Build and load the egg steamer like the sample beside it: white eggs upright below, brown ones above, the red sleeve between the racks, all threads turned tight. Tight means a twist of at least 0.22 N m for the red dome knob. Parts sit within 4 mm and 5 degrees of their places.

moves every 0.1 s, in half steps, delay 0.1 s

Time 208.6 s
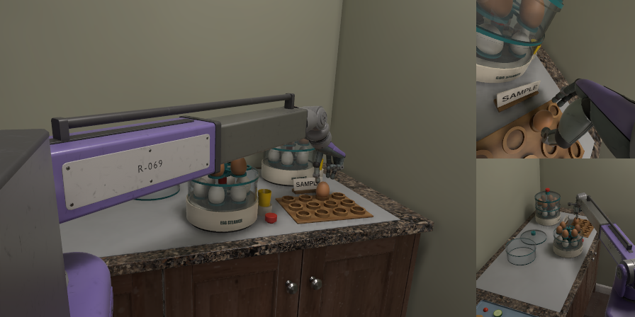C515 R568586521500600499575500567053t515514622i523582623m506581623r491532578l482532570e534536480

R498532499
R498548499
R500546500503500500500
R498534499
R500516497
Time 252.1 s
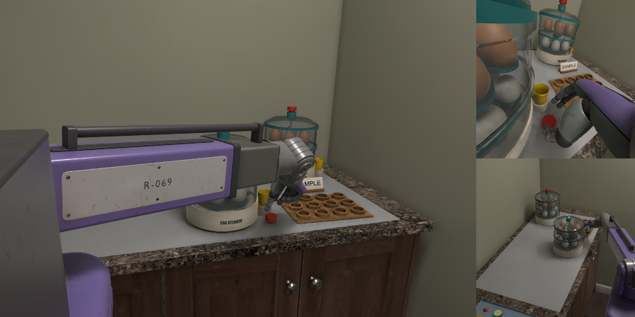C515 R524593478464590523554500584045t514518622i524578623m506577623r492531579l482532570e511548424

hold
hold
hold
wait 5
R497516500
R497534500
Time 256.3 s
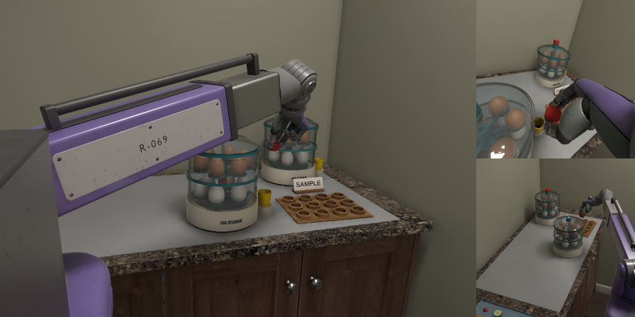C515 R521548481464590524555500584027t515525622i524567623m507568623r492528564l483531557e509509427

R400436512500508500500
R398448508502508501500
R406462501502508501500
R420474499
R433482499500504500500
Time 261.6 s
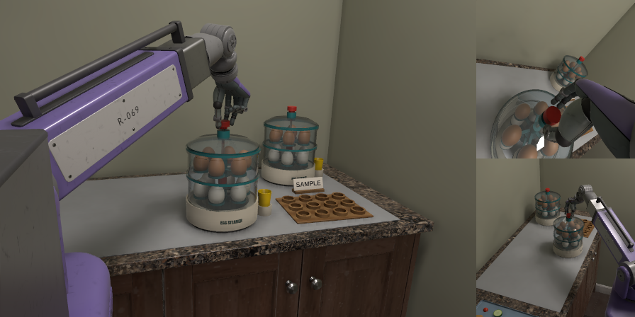C515 R488537484491600504542500591042t515519622i524576623m506576623r492531578l482532570e474496434

R497498500
hold
hold
hold
R500500500500496500500t500502500i500499500m500499500
R500500500500490500500t501506499i500497500m500497499r500500499l501500499
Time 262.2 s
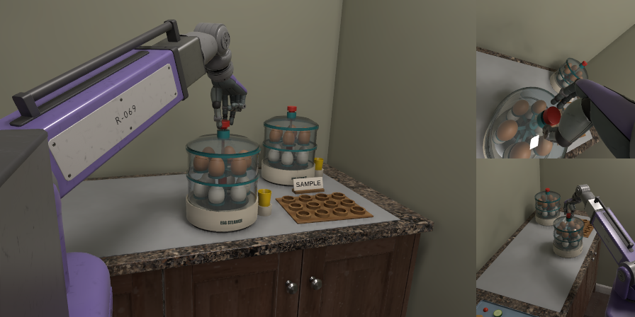C515 R488537485500600500537500593042t515519622i524576623m506576623r492531578l482532570e471496436

R500500500500464500500t500501500i500499500m501499500r499500500l500500501
R498498499500438500500t500502500i500499500m500499500l500500501
R498498499502420501500t500500501
R498498499502414501500
R498500499502414501500
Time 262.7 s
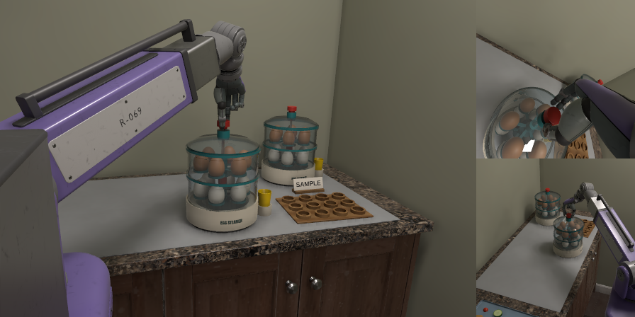C515 R488537485500600500496500600038t515521622i524574623m506574623r491531578l481532570e479495436

R500500500500420500500
R500498500499446502500t500500499
hold
Rt499501499
hold
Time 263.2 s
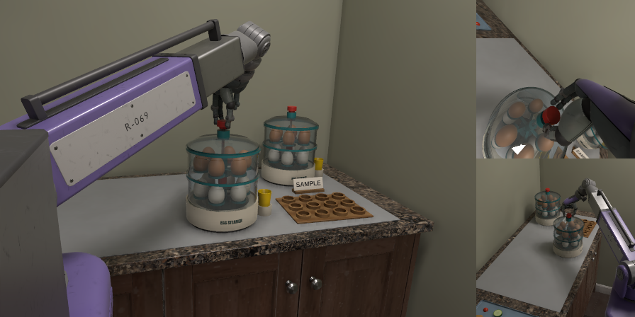C515 R488537485500600500453500588038t515521622i524574623m506574623r491531578l481532570e491495442

R498500499500500500500
Rt500503500i500497500m500497500
R498500499500504500500t500505500i500495500m500496500
R498498499500506500500t501500500i500495500m500496500
R498498499500508500500t500501500i500499500m501500500
R498498499500530500500t501511498i499497499m500497499r500500498l501500499
R500500500500572500500t502524493i499491498m500491497r501499496l502499496
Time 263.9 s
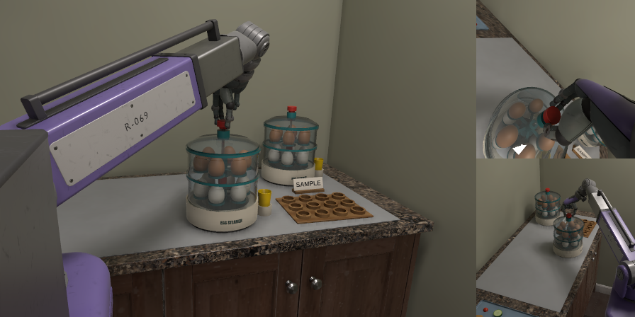C515 R488537485500600500457500590034t515521622i524569623m506571623r491531578l481532570e489495441

R498500499500606500500t504534486i498484496m499484494
R500498500501620498500t505530488i499487497m500489496r500499496l502499496
R502498501501622498500t506529489i498486496m500489496r500499496l502500496
R502498501501624498500t507527490r500499496l501500496
R502498501501624498500t506524492i498488497m499491497r500499496l501499496
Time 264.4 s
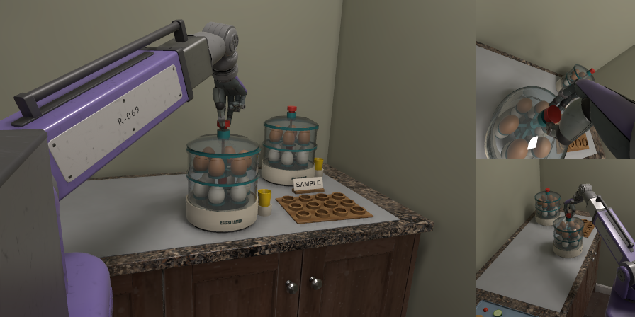C515 R488537484499600499532501595025t512526621i524566622m506566621r492530574l483531565e473496436

R502498501500624497500t506520493i498491498m499493498r500499496l500499496
R503498500500626497500t506517495i499493499m500495499r500499496l500500496
R503498500500626497500t505515496i499494499m500497499r500499496
R503498500500626497500t505513497r500500496
R501498498498626499500t504511497i499496499m500498499r500500496l501500499
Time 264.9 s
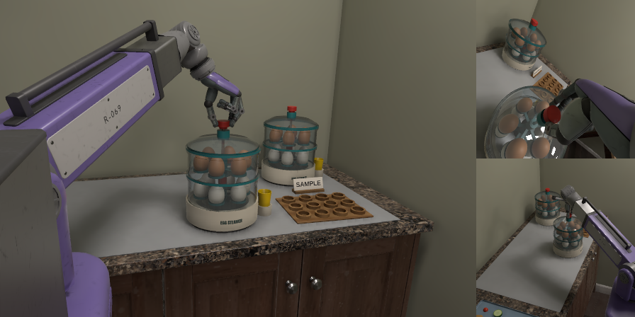C515 R488537484499600501597501523027t514525622i524567623m506566622r492528568l483531558e456495451

R501498498498602499500t504511497
R503498500498558499500i499495499r500500497
Rt504513497i499494499m500497499
Rt504515496i499493499m500496499
Rt505516496m500495499
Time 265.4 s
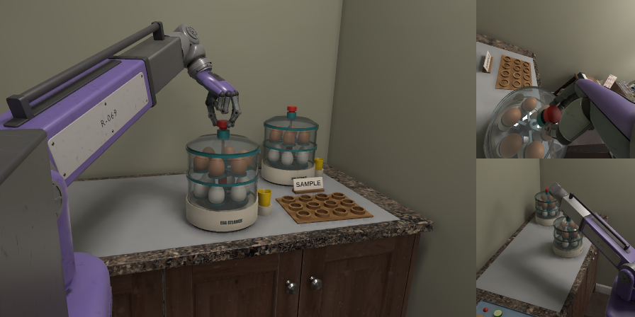C515 R488537484500600501591500459027t514525622i524567623m506567622r492528565l484531557e456495468

Rt504513497m500496499
R503498500500498500500t501504499i500498499m500499499r500500499
R503498500500488500500t500499500i500501500m500501500r500500501l500500501
R503500500499450502500r499500500l500500501
R502500501499410502500i500501500m500502500r500500499l501500500
R502500501500384500500t500500499i500502500r500500499l500500499
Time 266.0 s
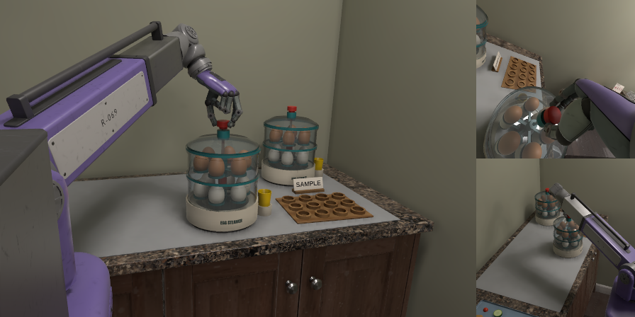C515 R489537484499600499599501486031t514522622i524568623m506568622r492528566l483531557e455495461

R500498500501376498500t500498500i500504500m500503500
R500498500503374500500t500497500m500503500
R498498499503374500500t500497500l500500501
R500498500502374501500t500499500i500502500m500502500r500500503l500500506
R500498500502374501500t501501500m500502501r499501506l500500505
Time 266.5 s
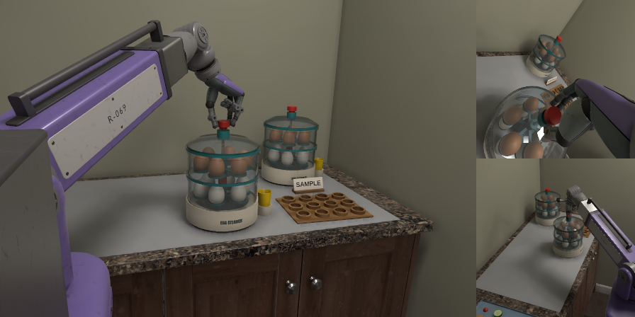C515 R488538484500600499563501578037t514519622i524572623m506571622r492528566l483530558e465496439

R500498500502376501500i500502500l500501509
R498498499503374502500m501502500r499503506l500501505
R498498499503374502500m501501500r500502505
R498498499503380502500r500502504l500500505
R498498499502420501500r500501503
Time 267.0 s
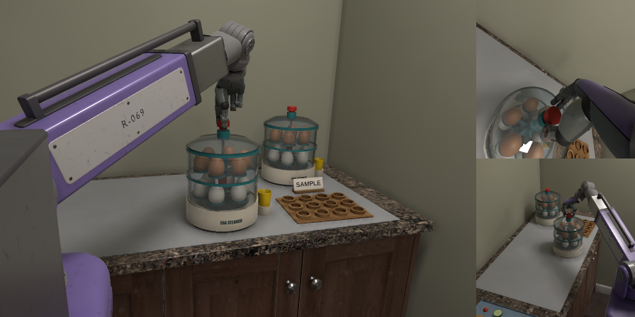C515 R488537484501600500476501597038t515521622i524574623m507574623r492531575l483531565e483495438

Rl500500504
R498498499r500500501l500501502
hold
Rl500501501
Rt500503500i500498500m500497500l500501502
R500498500500504500500t500505500i500496500m500495500
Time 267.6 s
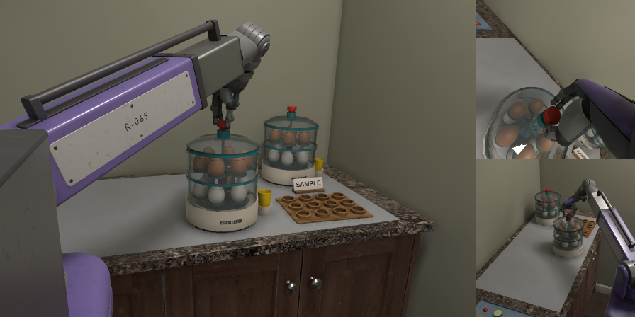C515 R488537484500600500453500588038t515521622i524574623m507574623r492531578l482532569e491495442

R500498500500506500500
R500498500499508502500t500499500i500496500m500496500
R500498500499530502500t501504499i500499500m500499500
R500500500500570500500t502515496i499495499m499494498r500499497l501500498
R500500497501604498500t503527491i499490498m499490496r500499496l501499496
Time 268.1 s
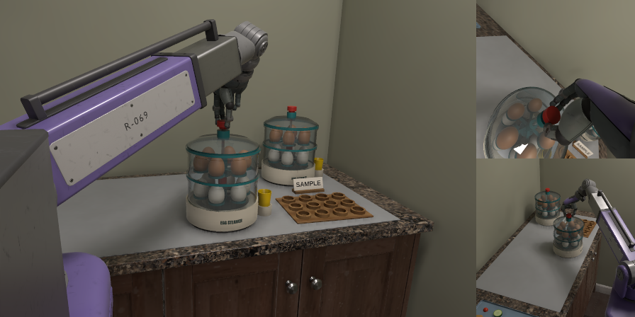C515 R488537485499600499465501594031t514522622i524569623m507568623r492531578l482532570e490495441

R498498499501622498500t504531489i498488497m499488495r500499496l502499496
R499498502501626498500t505526491m500490496r500499496l502499496
R499498502501624498500i499488497m500489496r500499496l502500496
R502498501501624498500t506523492i499490498m500490497r500499496l501499496
R502498501501624498500t506521493i499492498m500492497r500499496l501499496
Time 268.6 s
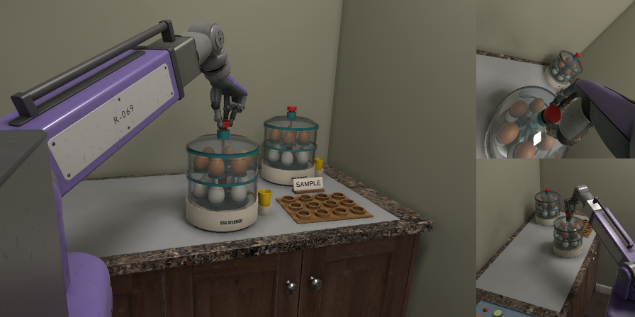C515 R489538484499600500559501581025t512526621i524567622m506566622r492530573l484531563e468496437

R502498501500624497500t506519495i499493499m500493498r500499496l500499496
R502498501500626497500t506516495i499495499m500495498r500499496
R502498501500626497500t505514496i499496499r500499496
R502498501498626499500t505512497i499497499m500497499r500499496l500501499
R502496501498600499500t505511497r500500496
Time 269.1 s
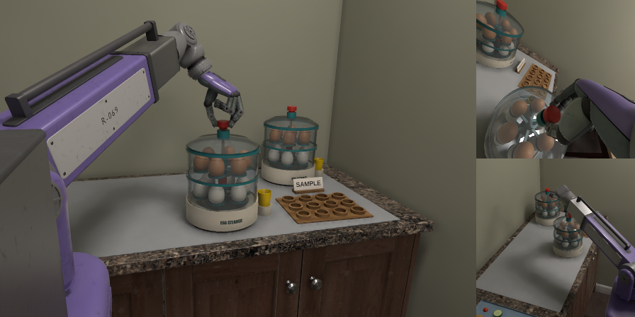C515 R488537483500600501600501492027t513525622i523567622m506566622r492528568l483530558e455495456

R503496500498558499500t505513497m500496499l500501499
R503498500498520499500t506515496i499495499m500494498
Rt506516496r500501497
hold
R501500498500500500500
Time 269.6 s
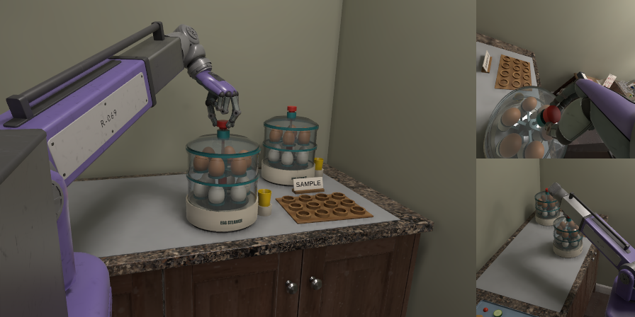C515 R488537483500600500591500458027t513525622i523567622m506566622r492529564l483531557e456495468

hold
hold
hold
R501500498
hold
Rt503515496i500494499
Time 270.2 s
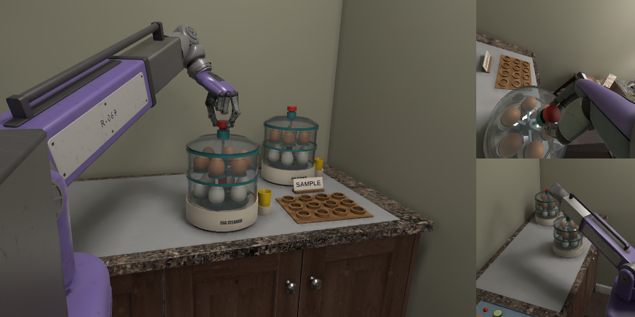C515 R488538483500600501591500458027t515525622i523568622m506566622r492529564l483531557e455495468

hold
Rt502514496
R504498501500498500500t501507498i499497499m500497499r500500499
R506498502500496500500t501500500i499500500m500501500r500500501
R506498502500468500500t500499500i500501500r499500500
R505498504500424500500m500501500r500500499
R503498502500390500500t501500500i500502500m500501500r500500499
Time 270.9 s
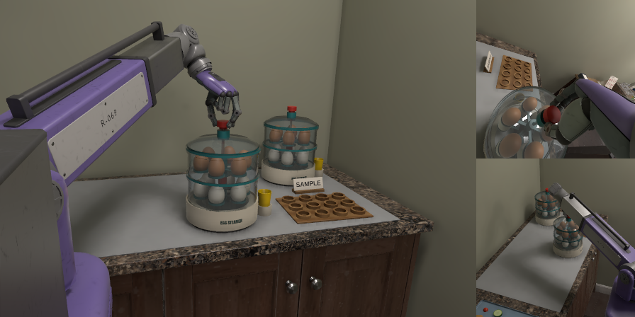C515 R488537484500600501593500464030t514523622i523568622m506567622r492529565l483531557e455495466

R500500500500376500500t501500500i500502500m500502500
R500500500500374500500t500498500i500503500m500503500
R500498500503374500500t499498499i500502500
R500498500503376500500i500501500
R498498499503374500500t499500500i500499500
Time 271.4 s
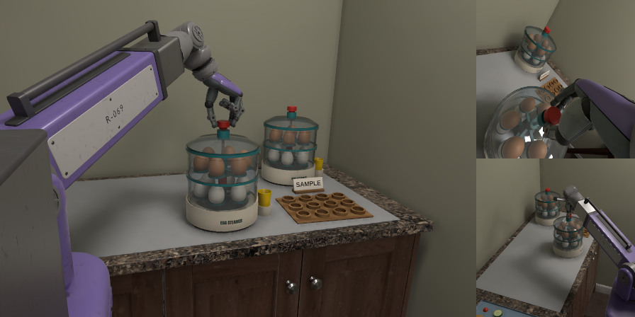C515 R489538484499600499582501557035t515521622i523572622m506570622r492529564l483531557e460496444

R498498499502374501500i500500501m500502500r500500503l500500502
R498498499502376501500t500501500i500501500m500503500l500499506
R499498502502376501500i500502500r499501509l500501507
R497498500503374502500l500500507
R498498499502402504500l500502508
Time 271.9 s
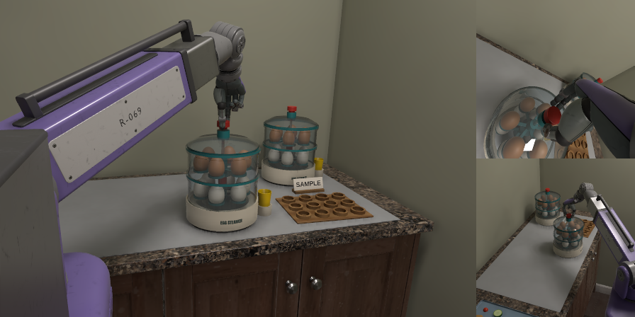C515 R488537485501600499485501599038t515521622i523573623m506574622r492529571l483531563e485495439

R501498498500446503500r500501503
R501498498500482503500r500501503l500501502
R498498499l500501502
hold
Rt500502500i500499500m500499500r500501501l500501503
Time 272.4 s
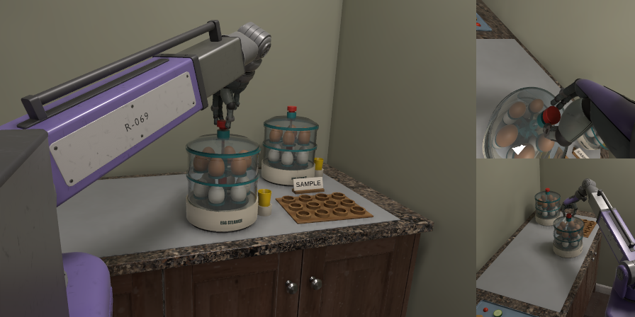C515 R488537485499600500452499588038t515521622i523573623m506574622r492531577l482532568e491495442

R498498499498502499500t500505500i500496500m500496500l500500502
R498498499498506499500
R497498500500508500500t500499500i500496500m500496500
R497500500500518500500t501504499i500499500m500499500
R500500500500554500500t502517495i499494499m500494498r500499497l501500498
R501500498498594499500t504530489i499488497m500488495r500499496l501499496
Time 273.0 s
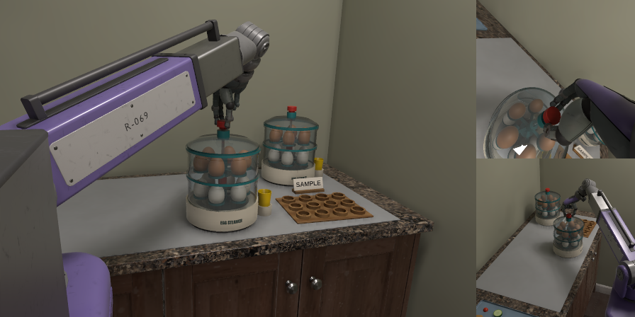C515 R488537485499600500458500591032t514521622i523569623m506569622r492532578l482532571e490495441

R500498500501616498500t505535486i499485496m499486494r500499496l502499496
R499498502501624498500t505529489i499487497m499490496r500499496l502499496
R500498500501624498500t506529489i498487496m499489496r500499496l502500496
R502498501501626498500t506527490i498488497m500490497r500499496l501499496
R502498501500626497500t506523492i498489497m500492497r500499496l501499496
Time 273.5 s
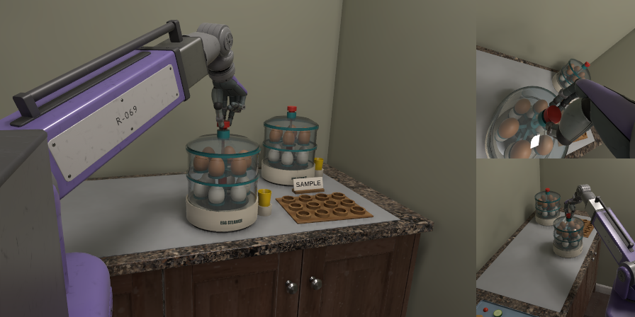C515 R488538484498600499543501590025t512526621i524567622m505566621r492530573l483531564e470496437

R502498501500626497500t505521493i498491498m500493498r500499496l500499496
R503498500500626497500t505518494i498492498m500495498r500499496
R503498500500624497500t505516496i499493499m500496499r500499496
R501498498498626499500t505515496i499493499r500499496l501501498
R501496498498616499500t504515496i499493499r500500496
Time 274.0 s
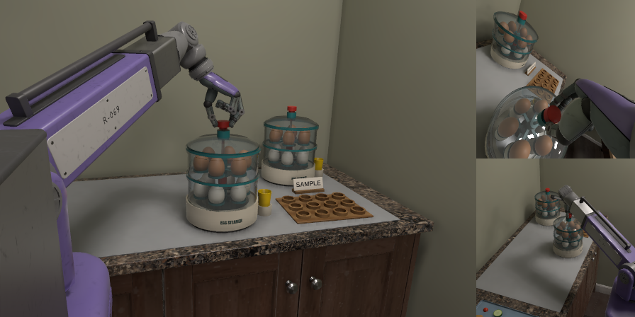C515 R488538484499600501599501511026t513525621i523567622m506566622r492529568l483530559e455495454

R503498500498576499500t504514497i499493499m500496499l500501499
R503498500498532499500t503513497i499494499m500497499
Rr499500498
Rt504511497i499495499m501498499
Rt504510497i499496499
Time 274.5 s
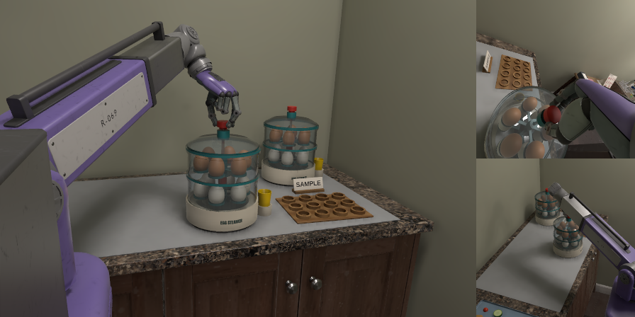C515 R488537484500600501591500459027t513525622i523567623m506567622r492529565l483531557e456495468

Rt502505499i500498500m500499500r500500499
R503498500500496500500t499500500i500499500m499500500r501500500
R503498500500468500500t500499500i500501500
R503500500500424500500m500501500
R502500501500390500500t501500500i500502500m500501500
R500500500500376500500t500499500i500502500m500502500
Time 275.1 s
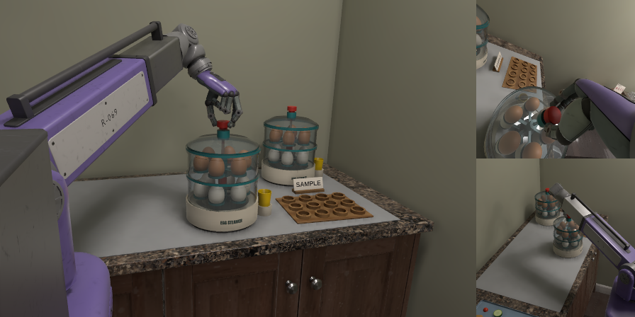C515 R489538484499600500599501488031t514522622i523569623m506568622r493529565l483531557e455495458

R500498500500376500500t499497500i500504500m500504500r499500500
R500498500503374500500m500503500
R500498500503376500500
R498498499503376500500t501500500i500502500m500501500r500501504l500500502
R497498500502374501500m501502501r500501506l500500509
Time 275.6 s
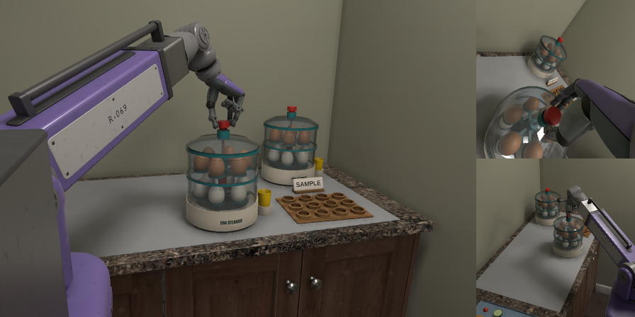C515 R488538484500600499569501572037t513520622i523573623m505571622r492529565l483531557e463496440

R497498500502374501500t501501500l500500506
R500498500503376502500t501501500l499501509
R498498499503374502500m500501500r499501503
R498498499502400504500r499501503l500501506
R500496500500446503500r499501503l501501502
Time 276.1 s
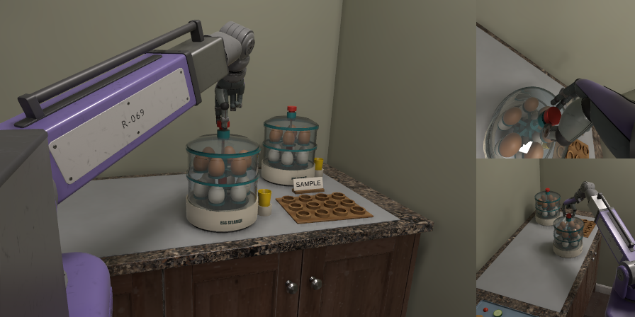C515 R488538485501600500465500594038t515521622i523574623m506574623r492530573l481531567e489495441

Rr500501503l501501502
R498498499500498500500l501501502
Rr500500502
hold
Rt500503500i500498500m500498500
R500500500499502502500t500506500i500495500m500495500
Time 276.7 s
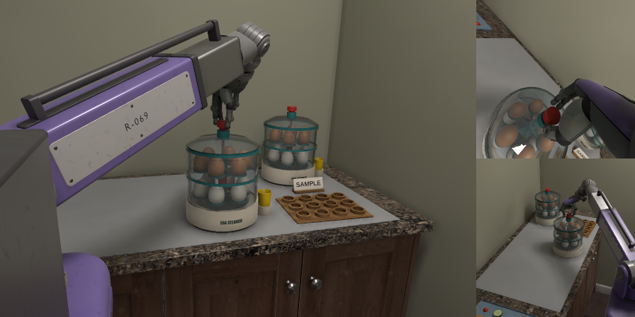C515 R488537485500600500453500588039t515520622i523574623m506574623r492531578l482532570e491495442

R500500500499506502500t500501500i500495500m500495500
R500500500500508500500t500502499i500499500m500499500
R498500499500518500500t501512497i500497499m500497498r500500498l501500499
R500500500500554500500t502522493i499492498m500492497r500499496l501499496
R500498500500592500500t504532488i499486497m499487495r500499496l502499496
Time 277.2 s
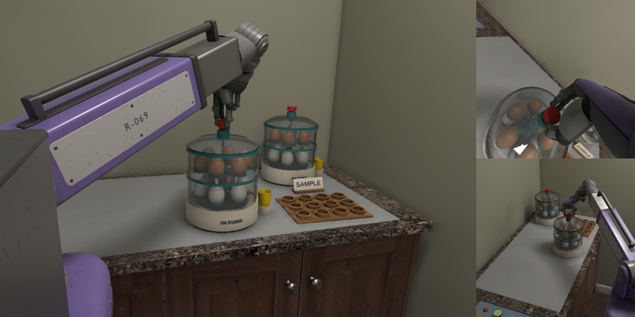C515 R488538484500600499461500592030t514523622i523568623m506568622r492531577l482532570e490495441

R499498502501616498500t505533486i499486496m499488495r500499496l502499496
R499498502501624498500t506533486i498485496m499487495r500499496l502500496
R499498502501624498500t506531488i498487497m500489496r500499496l501499496
R502498501501626498500t507528490i498488498m500490497r500499496l501499496
R502498501501626498500t507524492i498490498m501492498r500499496l501500496
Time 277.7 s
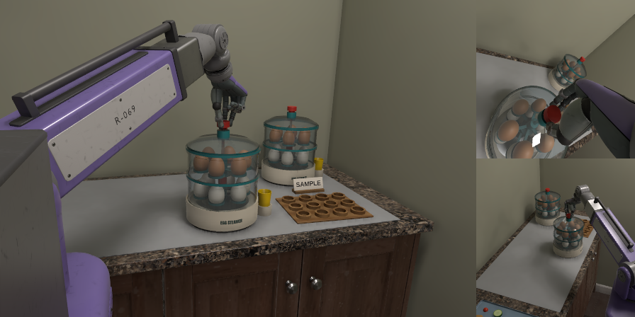C515 R488538484499600499551501586025t512526621i524567622m505566621r492529572l483530563e470496437

R502498501500626497500t507520494i499492498m501494498r500499496l501500497
R502498501500626497500t506515496i499495499m500497499r500499496l500500498
R502498501500626497500t505511497i499497499m500499499r500499496l500500498
R502498501498626499500t504509498i499498500m500500499r500500496
R503498500498614499500t504508498l500501499
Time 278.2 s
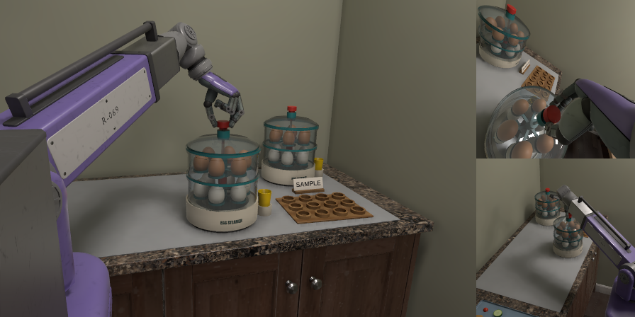C515 R488538484499600501600501490028t513525622i523568623m506567622r492528566l483530558e455495459

R503498500498576499500t504512497i499495499m500497499
Rt505515496i499494499m500495499r500501498
Rt505516496
Rt505517495
R501500498t504516496r499500498
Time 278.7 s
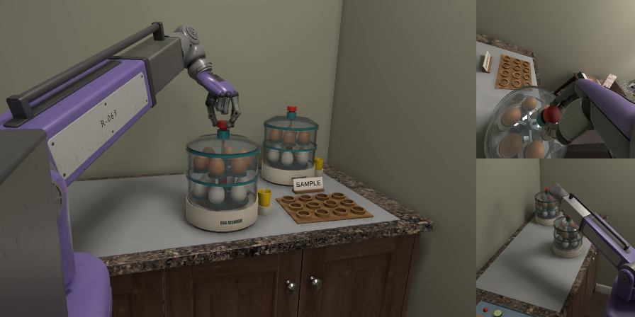C515 R488538483500600501591500458027t514525622i523567623m506567622r492529564l483531557e456495468

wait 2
R503498500
hold
Rt502508498i500496499m500498499r500500499
R504498501500496500500t500501500i500499500m500499500r500500499
R504498501500474500500t500499500i500501500m500501500r499500500l501500500
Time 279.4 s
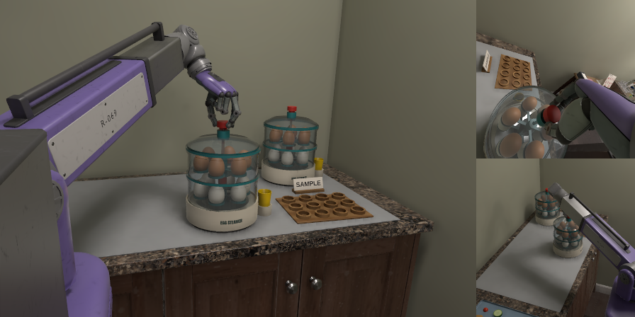C515 R488538483500600500591500459028t514525622i523568623m506567622r492529564l483531557e456495468

R504498501500432500500r499500500l501500500
R503500502500398500500t501500500i500502500m500501500r500500499l500500501
R502500501500380500500i500502500m500502500r500500499l500500501
R500498500500376500500t500497499i500504500m500504500l500500501
R498498499503374500500t499497499m500503500l501500500
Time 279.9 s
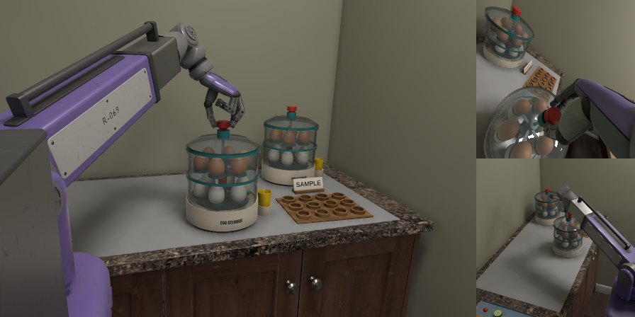C515 R489538484499600499597501524033t515522622i523570623m506569622r492529564l482531557e456495454

R500498500503374500500
R500498500503374500500t500500501i500502500m500501500r500500503l501499504
R500498500502374501500m500502501r500499506l500499507
R498498499502374501500t501502500r500502509l500500507
R498498499503374502500l500501505
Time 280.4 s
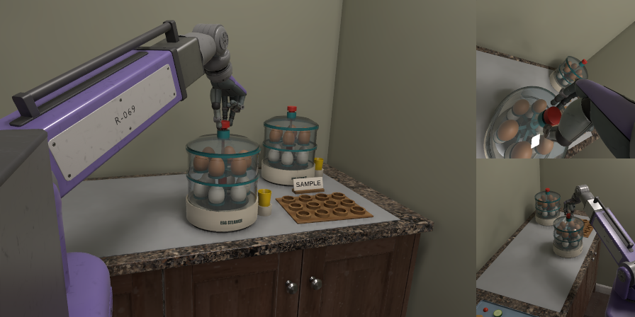C515 R488538485500600499529501596038t514520622i523574623m506573623r492528569l482530561e470496437

R498498499503374502500r500501504l500502508
R498498499500394503500r499501504
R500498500500436503500
Rr500501502l500501502
hold
